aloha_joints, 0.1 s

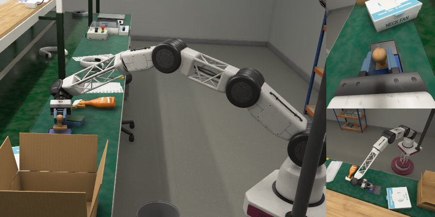R joints -19 57 12 52 54 103 49, 995 497 77, -72 58 -38, 63 78 0, 29. Camera -471 1486 890, 60 -70 -39, -74 -67 6
[-0.336, 0.990, 0.207, 0.911, 0.938, 1.798, 0.849, 0.31]

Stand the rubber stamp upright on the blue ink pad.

[-0.336, 0.997, 0.206, 0.906, 0.938, 1.797, 0.849, 0.00]
